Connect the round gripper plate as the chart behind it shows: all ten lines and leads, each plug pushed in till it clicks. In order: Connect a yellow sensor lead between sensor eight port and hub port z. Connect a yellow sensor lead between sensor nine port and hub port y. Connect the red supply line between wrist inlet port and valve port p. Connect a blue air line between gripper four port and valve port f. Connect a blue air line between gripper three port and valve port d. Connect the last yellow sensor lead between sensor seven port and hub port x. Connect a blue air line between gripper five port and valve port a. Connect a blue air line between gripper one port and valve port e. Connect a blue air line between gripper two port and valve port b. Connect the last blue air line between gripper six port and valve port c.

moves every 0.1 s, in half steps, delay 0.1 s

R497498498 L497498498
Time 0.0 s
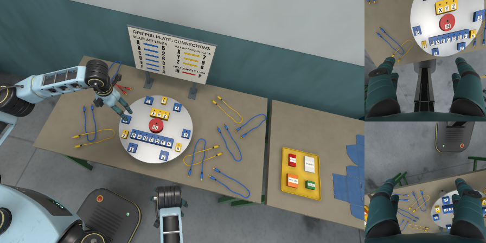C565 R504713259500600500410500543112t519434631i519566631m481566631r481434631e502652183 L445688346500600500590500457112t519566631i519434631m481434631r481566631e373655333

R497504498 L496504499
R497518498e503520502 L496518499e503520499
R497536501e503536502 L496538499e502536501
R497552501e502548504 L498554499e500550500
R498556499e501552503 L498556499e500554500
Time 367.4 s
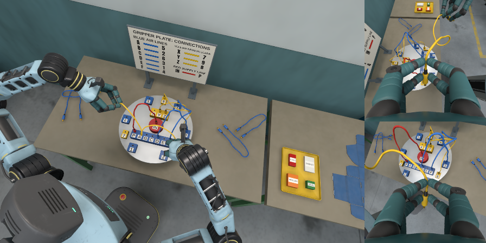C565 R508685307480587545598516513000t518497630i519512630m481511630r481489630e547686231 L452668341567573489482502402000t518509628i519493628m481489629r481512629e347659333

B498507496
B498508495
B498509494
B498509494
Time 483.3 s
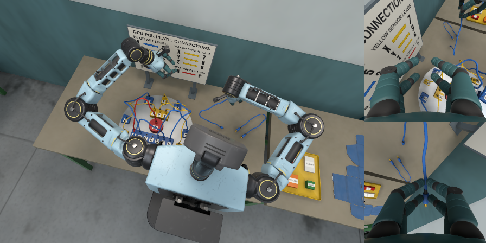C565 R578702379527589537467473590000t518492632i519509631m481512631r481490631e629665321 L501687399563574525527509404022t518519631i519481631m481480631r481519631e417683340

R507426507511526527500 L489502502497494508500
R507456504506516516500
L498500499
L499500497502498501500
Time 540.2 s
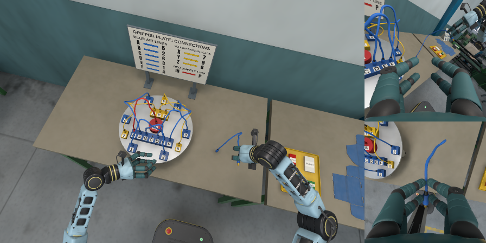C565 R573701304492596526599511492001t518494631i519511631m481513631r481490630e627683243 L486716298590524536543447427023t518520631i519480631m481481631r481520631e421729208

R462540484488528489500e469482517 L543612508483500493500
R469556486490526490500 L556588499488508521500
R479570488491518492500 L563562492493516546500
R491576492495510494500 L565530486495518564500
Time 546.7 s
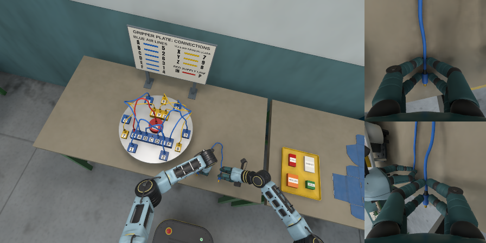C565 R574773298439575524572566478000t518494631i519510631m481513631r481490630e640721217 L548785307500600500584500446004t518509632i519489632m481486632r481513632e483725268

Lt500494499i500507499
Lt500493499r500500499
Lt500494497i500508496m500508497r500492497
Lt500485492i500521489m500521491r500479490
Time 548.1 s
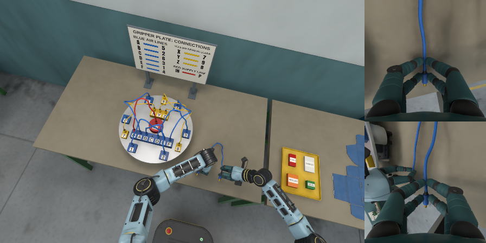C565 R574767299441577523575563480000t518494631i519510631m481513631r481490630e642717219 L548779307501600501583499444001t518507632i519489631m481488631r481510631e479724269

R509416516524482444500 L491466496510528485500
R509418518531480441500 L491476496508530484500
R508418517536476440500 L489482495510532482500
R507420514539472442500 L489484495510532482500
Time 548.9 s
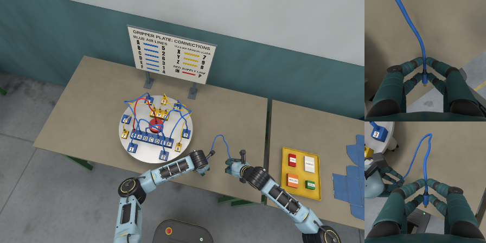C565 R579739305487585551598503521000t518494631i519510631m481513631r481490630e643702226 L545770306523597508557493418001t518507632i519490631m481488631r481510631e463724268

R515418506559458460500 L486468495507532476500
R518410502560460466500 L483450496507530471500
R524398500557468473500 L479420495512528465500i500535477
R529388500551478482500 L475392495514524459500
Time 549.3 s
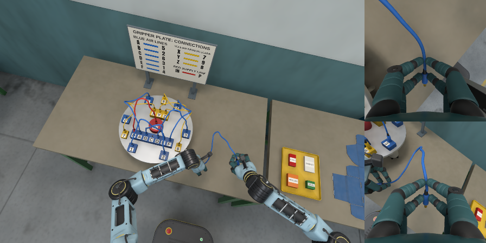C565 R582724307490566575587469539000t518494631i519510631m481513631r481490630e649697219 L543763306539592507540490409001t518507632i519490631m481488631r481510631e453723265

R530388499539492493500e525472459 L473370494516516455500
R527394499527508504500e515472479 L475360495516510455500
R524404497515522513500e503474499 L476356496516504458500
R522410496509532518500e493478517 L476354496515500460500
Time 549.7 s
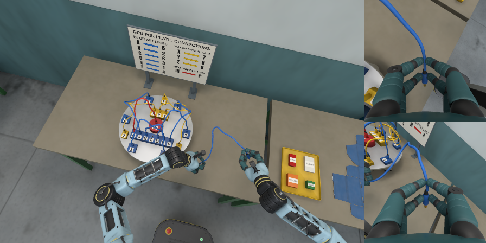C565 R587705307490548587584458533000t518494631i519510631m481513631r481490630e652692214 L539740305562577511528491404001t518507631i519490631m481488631r481510631e441719261

R521418495504538522500e488480528 L476352496516496462500
R519424494501544527500e480478540 L479352495516494462500
R520426492500550532500e477474545 L480352494518492464500
R518430491500554536500e470472552 L480354494516492465500
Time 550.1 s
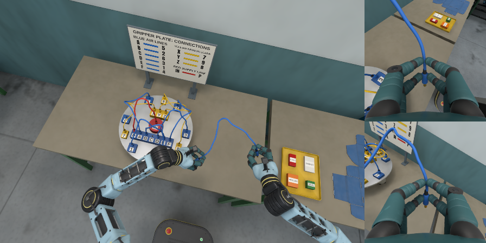C565 R591690306504545589595470511000t518494631i519509631m481513631r481490630e650688219 L536714305578560520529494404001t518506631i519490631m481488631r481510631e434715259

R518434488500556536500e468472551 L483354493518490466500
R518438488501556537500e463468550 L483360493517490468500
R516448487502550536500 L486376493516490472500
R512460489504542529500 L489400495513492477500
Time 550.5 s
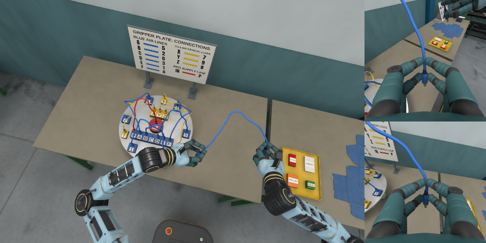C565 R595679304522548585598491480000t518494631i519509631m481513631r481490630e645683227 L533689304586541530533498406000t518506631i519490631m481488631r481510631e431711259

R508476491502528518500 L493434496508494484500
hold
hold
hold
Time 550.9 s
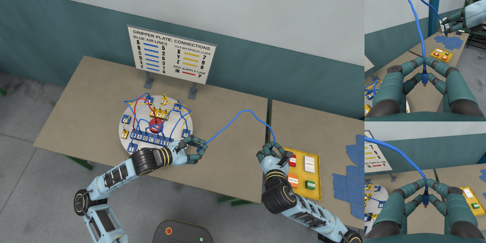C565 R596675303529550582594502465000t518494631i519509631m481513631r481490630e642681230 L532678304588533534536500407000t518506631i519490631m481488631r481510631e431710259

hold
hold
hold
R502500497 L502498497
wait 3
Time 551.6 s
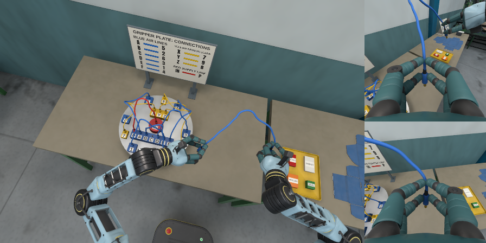C565 R596675303530550582594502465000t518494631i519509631m481513631r481490630e642681230 L532678304588532534536500407000t518506631i519490631m481488631r481510631e431710259

hold
B500501499
B499506498
L499500497 B497513495
B495519492
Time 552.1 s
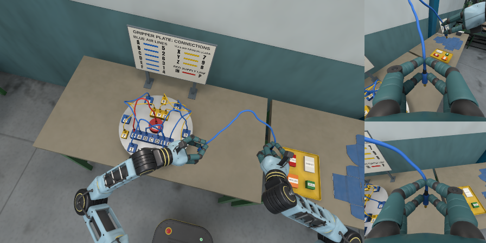C565 R596675303530550581593502464000t518494631i519509631m481513631r481490630e640681229 L532678304588533534536500407000t518506631i519490631m481488631r481510631e429710260

B494525490
B494532487
B493538485
B491543483
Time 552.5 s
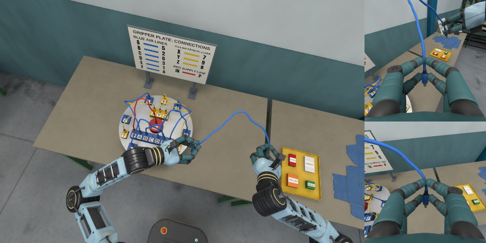C565 R588675301533550580592502461000t518494631i519509631m481513631r481490630e628681225 L523678304589532531533500405000t518506631i519490631m481488631r481510631e418710264

B490548481
B489552478
B488556477
B488560476
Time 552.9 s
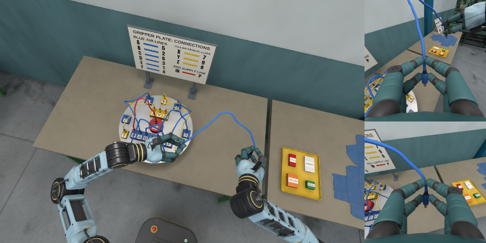C565 R572675298538550578589502455000t518494631i519509631m481513631r481490630e607681219 L508678305591532525527500404000t518506631i519490631m481488631r481510631e401710272

B488563475
B487565473
B486567473
B486568473
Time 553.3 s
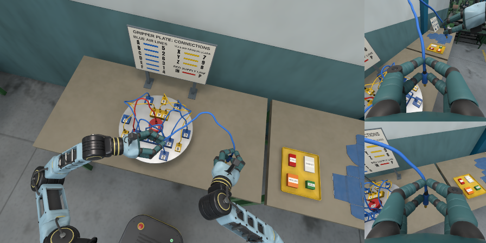C565 R553675295544550575586502448000t518494631i519509631m481513631r481490630e581681214 L489678308593532518519500402000t518506631i519490631m481488631r481510631e379710283

B487568472
B487568472
B487567473
B487565474
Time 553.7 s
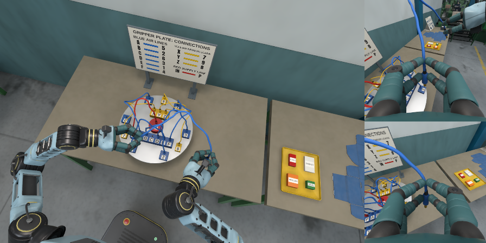C565 R531675294550550571581502441000t518494631i519509631m481513631r481490630e553681211 L469678312594532510511500401000t518506631i519490631m481488631r481510631e358710297

B487563474
B488560475
B489557477
B489553479
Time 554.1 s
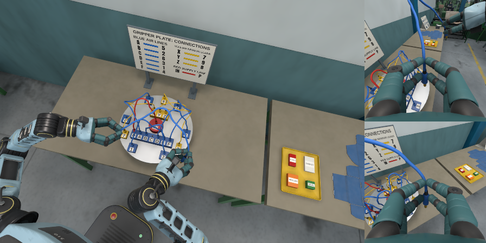C565 R512675295556550567576502435000t518494631i519509631m481513631r481490630e528681210 L451678317595532503503500400000t518506631i519490631m481488631r481510631e340710311

B490549480
B491544482
B492538484
B493532487
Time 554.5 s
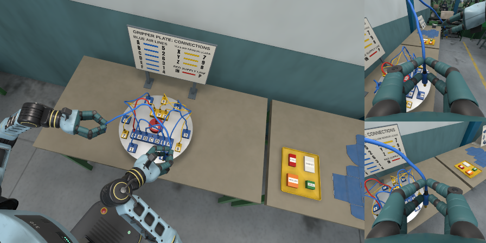C565 R497675297559550563572502431000t518494631i519509631m481513631r481490630e509681211 L438678323595532497497500400000t518506631i519490631m481488631r481510631e328710322

B494526489
B495520492
B497514495
B499508497
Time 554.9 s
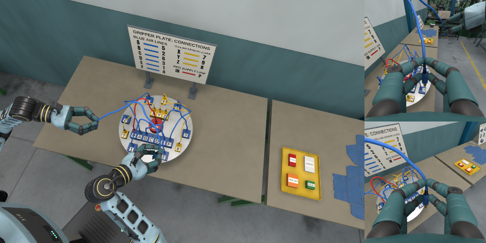C565 R490675298561550561570502429000t518494631i519509631m481513631r481490630e500681211 L432678325594532494494500400000t518506631i519490631m481488631r481510631e322710327

hold
hold
hold
hold
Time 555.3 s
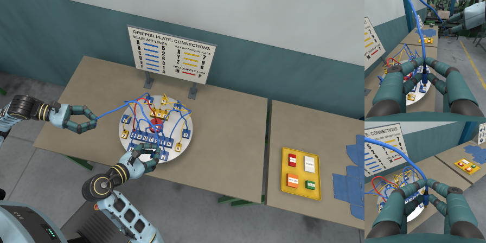C565 R490675298561550561570502428000t518494631i519509631m481513631r481490630e500681212 L431678326594532494493500400000t518506631i519490631m481488631r481510631e321710328

hold
hold
hold
hold
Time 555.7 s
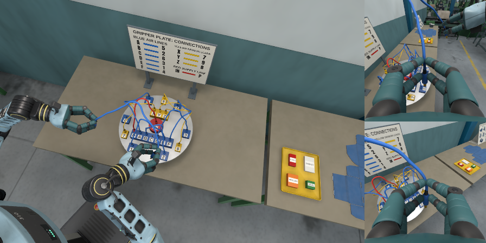C565 R489675298561550561570502428000t518495631i519509631m481513631r481490630e500681212 L431678326594532494494500400000t518506631i519490631m481488631r481510631e321710328

hold
hold
hold
R496514499502486494500 L503506502501502498500
R493530503502470487500 L507516507505504496500
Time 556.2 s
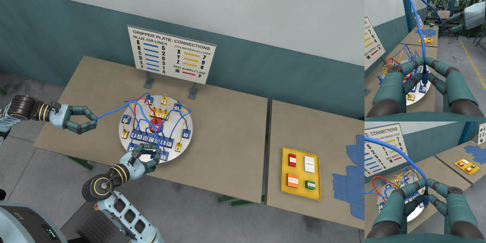C565 R489675298561550562570502429000t518495631i519509631m481513631r481490630e500682211 L431678326594532494493500400001t518506631i519490631m481488631r481510631e321710328

R494550505505452479500 L513526513506508495500
R493564507508440474500 L515532517509510494500
R489572505510434471500 L515536520510510492500
R488574504515432471500 L515538520510508492500
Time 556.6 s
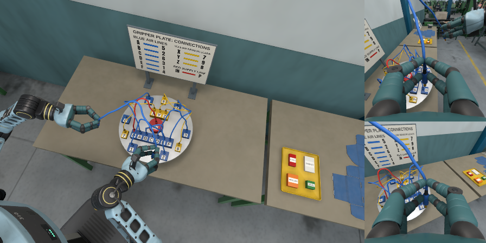C565 R488684300547540578587493451000t518495631i519509631m481513631r481490630e502690195 L434683329595530490489504401000t518506631i519490631m481488631r481510631e321714326

R486574503515432474500e487524380 L511538522508508491500
R486572503519434476500e483512394 L510538521507506493500
R488574504521434480500 L509536523506506492500
R488574504521436483500 L509538523506504492500
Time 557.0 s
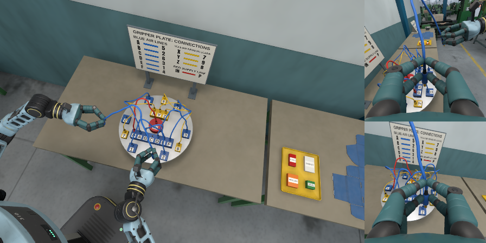C565 R485696302518527595597481487000t518495630i519509631m481513631r481490630e500694177 L436690332596525487484510402000t518507631i519490631m481488631r481510631e322719324

R489570502521442487500 L507536522506504492500
R492566502521448490500 L504534519506502492500
R493556503520456492500 L500530517504500493500
R496550502519464494500 L499530516503500495500
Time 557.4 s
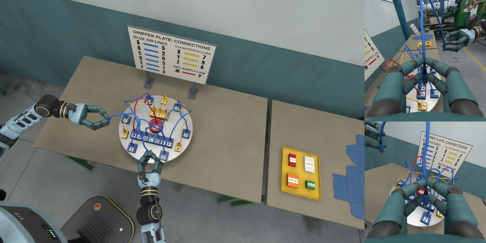C565 R483708303485515598595474518000t518496630i519509631m481513631r481490630e499692174 L437696336597521486482514403000t518507631i519490631m481488631r481510631e322723321

R493562503519464496500 L495536518503498492500
R485580504522460500500 L489548524502494489500
R474594506520470506500 L475560529497484486500
R464596507517488514500 L461566532493472486500
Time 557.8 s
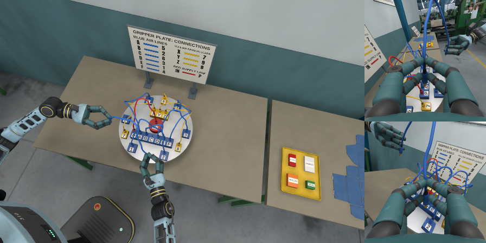C565 R481720304464503593588469535000t518496630i519509631m481513631r481490630e501692182 L437703340598516488485516402000t518506631i519490631m481488631r481510631e319728317

R463574504512514518500 L454556525490468486500
R467546499504532519500 L454540515491468489500
R473524496498538518500 L459524506491474492500
R479512495494536515500 L467516502492478494500
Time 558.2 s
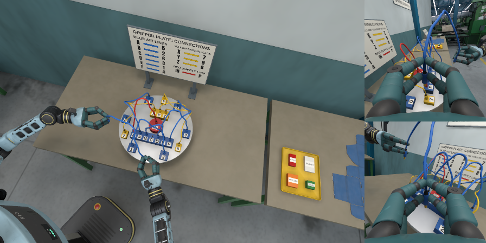C565 R475732305472493596594476526000t518495630i519508631m481513631r481490630e499704183 L429712345600508505504511401000t518506631i519490631m481488631r481510631e309731308

R483506496495534514500 L473512501492480494500
R483502496495534514500 L476508500493482496500
R483498496497538515500 L472506498493480496500e471494475
R482496495496544517500 L471506497492480494500
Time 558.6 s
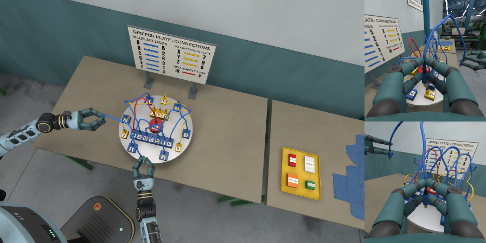C565 R473733305493494600599485506000t518496630i519508631m481513631r481490630e497710181 L424714346598506517517506402000t518507631i519490631m481488631r481510631e303731303

R483498496496544517500 L470506494492480494500
R486500495494542515500 L473504496492482494500
R491500496496528509500i500468478 L481500499495486497500
hold
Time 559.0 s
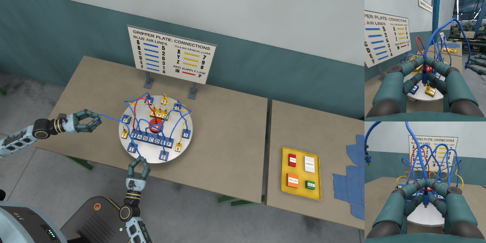C565 R471732304519497598598495481000t518496630i519507631m481513631r481490630e496715185 L419715346596504528528501404000t518507631i519490631m481488631r481510631e301734296

R497500498499506502500 L497500498
hold
hold
hold
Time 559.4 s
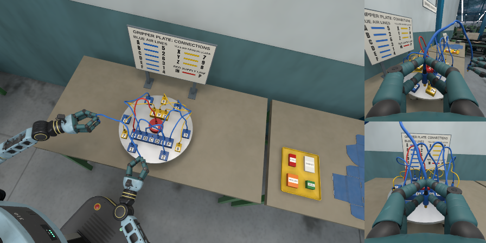C565 R471732304523498597597496477000t518496630i519507631m481513631r481490630e495716186 L419715346595504530530500405000t518507631i519490631m481488631r481510631e301735295

hold
hold
hold
hold
L498498499
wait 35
R502502508502500501500 L508502510501500498500
R505508521 L516504523
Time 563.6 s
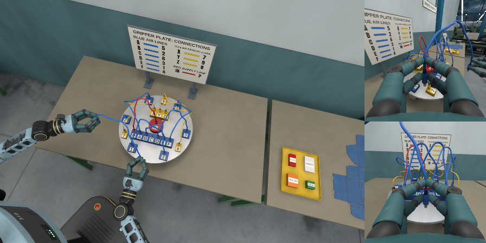C565 R471733304523498597597496477000t518496630i519507631m481513631r481490630e495716186 L419715346595504530530500405000t518507631i519490631m481488631r481510631e302735295

R508514534 L527508538502502497500
R511518544 L532512549502502497500
R512520549502500501500e496512545 L535514555503502495500
R512522554 L537516556503500495500e534484550
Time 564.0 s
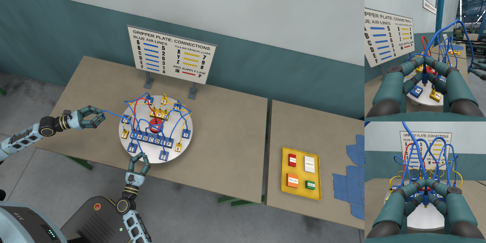C565 R473736312523497597597497477000t518496630i519507631m481513631r481490630e494718192 L425718354596501529529501404000t518507631i519490631m481488631r481510631e306733303

R513520559501500503500 L538518555503500495500e541492543
R513520562 L537522552
R517516565 L537528549502500497500
R515514566 L535536541
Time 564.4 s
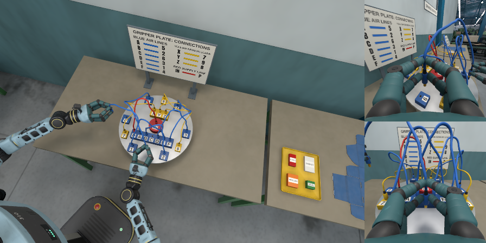C565 R475739323523497597597498477000t518496630i519507631m481513631r481490630e492721202 L432721364596498529529502404000t518507632i519490631m481488631r481510631e314734308

R514510565 L533548530
R513508562 L528558519
R513506552 L522564510
R511504541 L518568505
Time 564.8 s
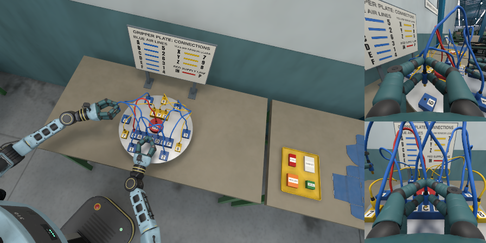C565 R478742335523497597597498477000t518496630i519507631m481513631r481490630e489723211 L437731369596497529529502404000t518507632i519490631m481488631r481510631e325741305

R509504530 L516566501
R504504522 L514560500
R503502514 L512548501
R502500508 L507536500
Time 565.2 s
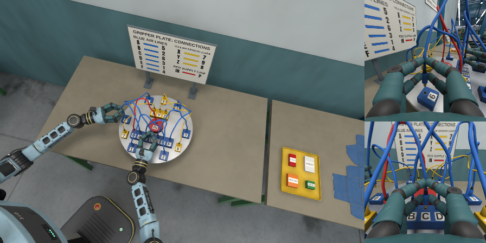C565 R479742340523497597597498477000t518496630i519507631m481513631r481490630e487723215 L440742370596497529529502404000t518507632i519490631m481488631r481510631e332746300

R502500504 L503520499
hold
R498498499
hold
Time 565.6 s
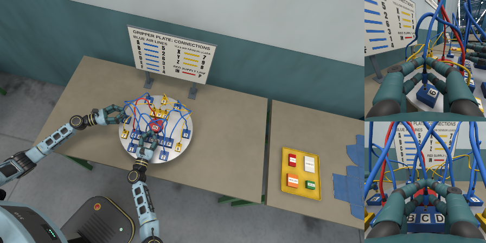C565 R479743340523498597597498477000t518496630i519507631m481513631r481490630e487723216 L440745370596498529529502404000t518507632i519490631m481488631r481510631e334746299

R498498499
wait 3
L500498500
hold
hold
L498498499
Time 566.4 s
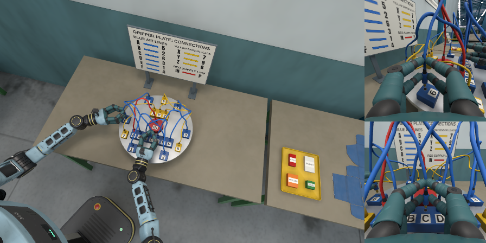C565 R479743340523498597597498477000t518496630i519507631m481513631r481490630e487723216 L440745370596498529529502404000t518507632i519490631m481488631r481510631e334746299

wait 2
R498506496 L495506497499500497500
R497514493 L493512496
R499516497 L496516495
R501514503 L504514498
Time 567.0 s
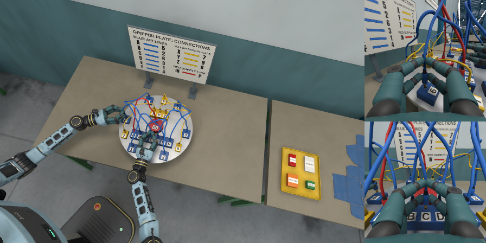C565 R479745340523497597597498477000t518496630i519507631m481513631r481490630e486724215 L440747370596497529529501404000t518507632i519490631m481488631r481510631e335747297

R501510506 L508510498
R500508507 L509508501
R501506506 L506506499
R499504502 L501504498
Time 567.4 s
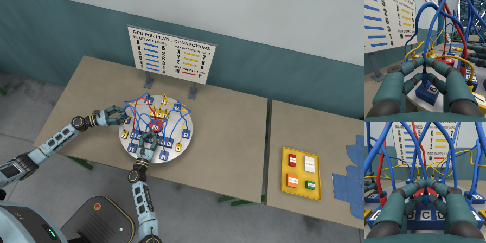C565 R479746341523497597597498477000t518496630i519507631m481513631r481490630e485725217 L441748370596497529529501404000t518507632i519490631m481488631r481510631e337748297

R499508497 L498506499
R499510497 L498510499
R501510498
hold
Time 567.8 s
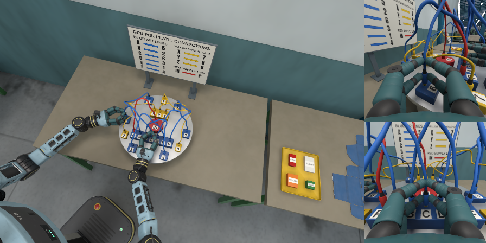C565 R479747341523497597597498477000t518496630i519507631m481513631r481490630e485726217 L441749370596496529529501404000t518507632i519490631m481488631r481510631e338748297

hold
hold
R498510499 L501508498
R498516499 L501514498
R501520498 L500516500
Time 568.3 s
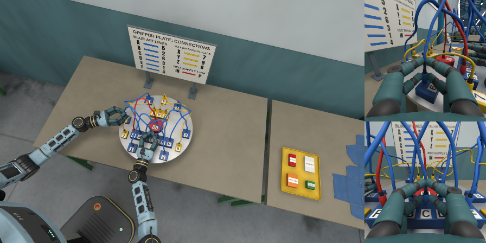C565 R479748341523497597597498477000t518496630i519507631m481513631r481490630e484726217 L441750370596496529529501404000t518507632i519490631m481488631r481510631e338748296

R501520498 L500518500
R500520500 L500518500
hold
hold
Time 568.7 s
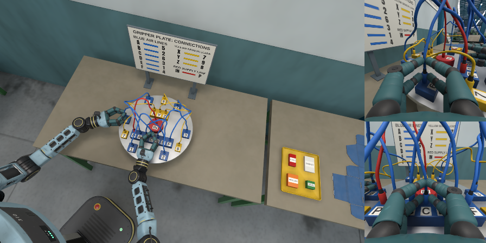C565 R479749341523496597597498477000t518496630i519507631m481513631r481490630e484727217 L441751370596496529529502404000t518507632i519490631m481488631r481510631e339748296

hold
R500510500m500467480r500531480 L500508500i500534478r500468479
R500508500t501514491i500477485m500475486r500523486 L502506501t500483490i500526485m500525486r500475486
R500506500t501500498i500494496m500490496r500507496e503494502 L500504500t500498497i500508496m500509496r500492496
R500504500t501489501i500508500m500503500r500495501 L500502500t500508499i500495500m500497500r500505500
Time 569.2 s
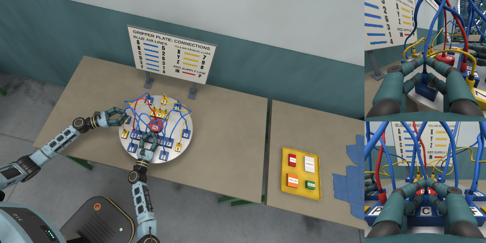C565 R479749341523497597597498477000t518495630i519507630m481513631r481490630e484726217 L441751370596496529529501404001t518508631i519490631m481487631r481511631e339748296

Rt501488501i500510501m500504500r500493501 L500500500t500510499i500492500m500496500r500507500
R498502499t500488501i500511501m500505500r500493501 L498498499t500509500i500491500m500496500r500507500
R495496489t500495500 L489494495t500505500i500494500m500497500
R492492476t500499500i500502500m500502500 L478492490t500501500i500498500m500499500r500501500
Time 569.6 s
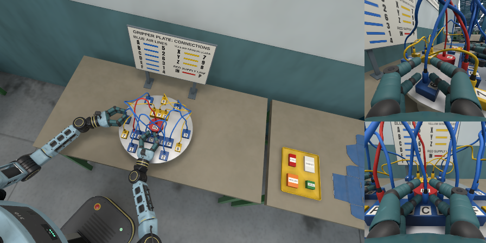C565 R480750341523498597597498477019t519482631i519517631m481517631r481485631e485726217 L441751370596497529529501404019t518518631i519483631m481483631r481518631e338748296

R489492459 L464494485t500499500
R487494445m500499500r500499500 L455492484500500500500i500501500
R485494427i500499500r500501500 L443492481
R480492412 L435488478e440498481
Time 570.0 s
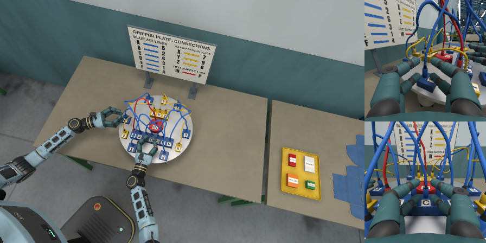C565 R477749332523498597597498477018t519483631i519517631m481517631r481482631e488726209 L433750368596497529529501404018t518517631i519483631m481483631r481517631e331749293

R479488403 L429482476e434494479
R477484402 L426472477
R478476408e521478430 L426456477
R479468413e519474433 L428444478
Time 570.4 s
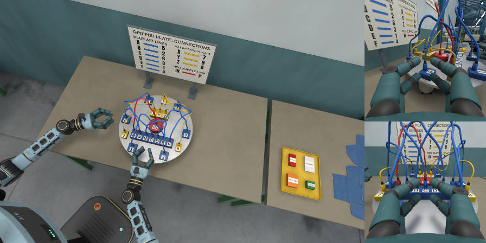C565 R474746315523498597597498477018t519483631i519517631m481517631r481483631e491723196 L421746364596497529529501404017t518517631i519483631m481483631r481517631e318747289

R482460423e516470441 L437432479
R485456434e514470447 L447426481
R488460451 L460432485
R492466466 L473446489
